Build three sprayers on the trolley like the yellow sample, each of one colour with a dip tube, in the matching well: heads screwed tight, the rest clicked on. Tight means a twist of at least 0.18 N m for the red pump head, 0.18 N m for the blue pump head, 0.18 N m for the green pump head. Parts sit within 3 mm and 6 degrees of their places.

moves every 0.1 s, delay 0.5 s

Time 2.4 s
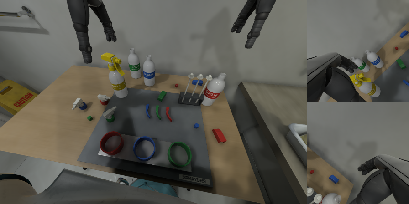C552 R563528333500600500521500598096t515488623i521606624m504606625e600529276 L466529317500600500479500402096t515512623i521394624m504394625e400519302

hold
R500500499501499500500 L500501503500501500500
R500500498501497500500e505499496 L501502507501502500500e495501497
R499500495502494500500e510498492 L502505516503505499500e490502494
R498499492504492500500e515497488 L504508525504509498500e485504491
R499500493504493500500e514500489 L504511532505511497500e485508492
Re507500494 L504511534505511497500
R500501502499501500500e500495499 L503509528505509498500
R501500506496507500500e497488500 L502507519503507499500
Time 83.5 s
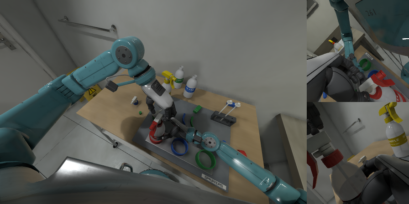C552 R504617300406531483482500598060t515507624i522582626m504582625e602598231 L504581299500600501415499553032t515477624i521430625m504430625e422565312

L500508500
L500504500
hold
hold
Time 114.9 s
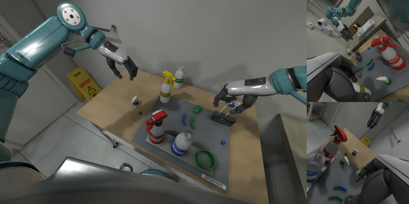C552 R565576303500600499420501560022t515521624i515571625m506543574e628552240 L470569339512599505404510525038t516479624i521427625m504427625e392548302

R534504518501520499500
R532508518500520500500
R529514517500520500500
R526518515500519499500
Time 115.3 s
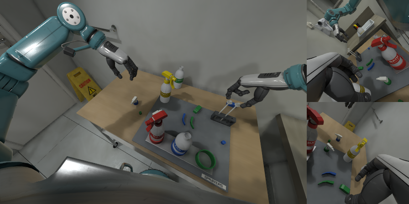C552 R580576311500600499441501580023t515521624i515573626m506543575e630550235 L470569339512599505404510525038t516479624i521427625m504427625e392548302

R521517511500514499500
R514512507501509500500
R507506504501505500500
hold
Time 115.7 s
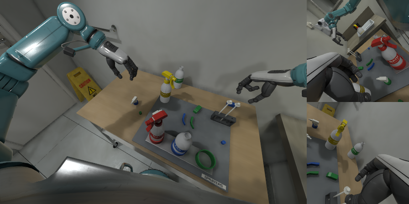C552 R594578319499600499466501594023t515521624i515573626m506543575e630549233 L470569339512599505404510525038t516479624i521427625m504427625e392548302

hold
hold
R500506500t500505500i500495500
R500513499
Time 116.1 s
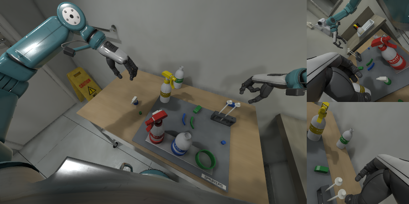C552 R601584323499600499484501599023t515521624i515573626m506543575e630550233 L470569339512599505404510525038t516479624i521427625m504427625e392548302

R500521499i500494500
R500526499501501499500t500504500i500494500
R500523500t500504500i500494500
R500516500500500500500t500504500i500494500
R500508500t499504500i500494500
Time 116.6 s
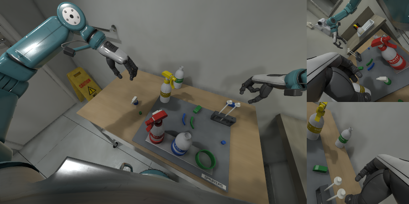C552 R602585323500600500485500599022t515521624i515573626m506543575e630551233 L470569339512599505404510525038t516479624i521427625m504427625e392548302

R499503500t499504500i500494500
Rt500504500i501494500
Rt500505500i501494500
Rt500505500i501494500
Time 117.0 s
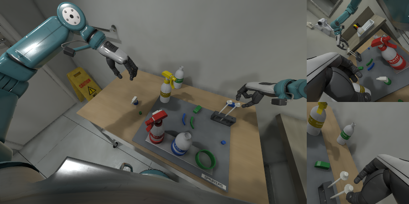C552 R602595323501600500485500599012t516527624i515565626m506543575e630553231 L470569339512599505404510525038t516479624i521427625m504427625e392548302

Rt500501499i500497499
Rt501505498i501493497m500500498
Rt501509497i502490496m500500497
Rt501511497i502490496
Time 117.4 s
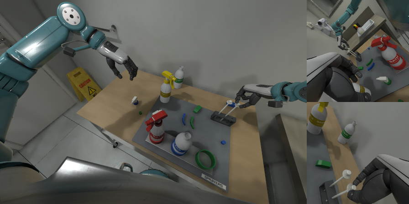C552 R601597323500600500485500599004t515532624i516558626m506543575e630554231 L470569339512599505404510525038t516479624i521427625m504427625e392548302

Rt501511497i502490496m500500497
Rt501511497m500500497
R500496500m500500497
R500490500m500500497
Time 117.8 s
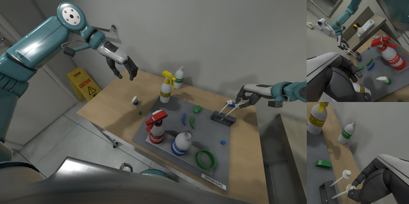C552 R601597323500600500485500599003t515532624i516556626m506543574e630554231 L470569339512599505404510525038t516479624i521427625m504427625e392548302

R501478500
R501464500m500500497
R500453500
R499449500m500500497
